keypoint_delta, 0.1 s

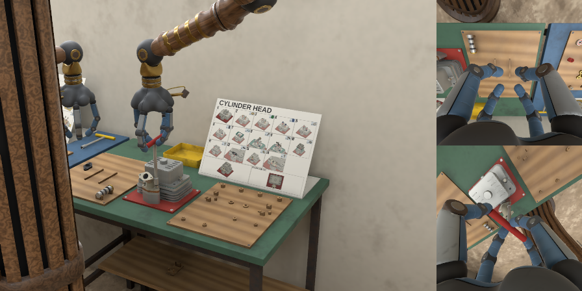R -206 582 1537, 0 100 0, -36 0 -93, 103, tips 0 -61 178, 14 0 178, 0 61 178, -13 0 178. L -494 617 1709, 0 100 0, -96 0 -28, 42, tips 0 31 179, 31 0 179, 0 -30 179, -31 0 179. Base. Camera 807, 0 36 93, 100 0 0

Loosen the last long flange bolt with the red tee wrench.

R499500499533499463469499539t501529491i464500472m503459486r531500476 L500500500496501499505501502t500500500i500499500 B500500500
